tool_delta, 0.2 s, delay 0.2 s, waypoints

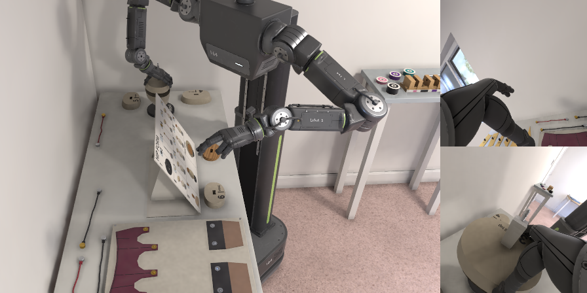R -252 963 1728, -12 96 24, 97 6 23, 81, tips 13 -14 101, 17 102 95, 3 99 100, -11 96 99, -23 94 81. L 6 722 918, -59 79 -13, 65 57 50, 81, tips 13 10 103, 20 -89 104, 5 -89 105, -8 -33 56, -18 -33 50. Base. Camera 1124, 2 60 80, 100 -4 0

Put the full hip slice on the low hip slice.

R494501521501500501500t500505501i500498500m500497500r501499501l500500500 L500500500500500500500t500500500i500500500m500500500r500500499l500500500 B500500500
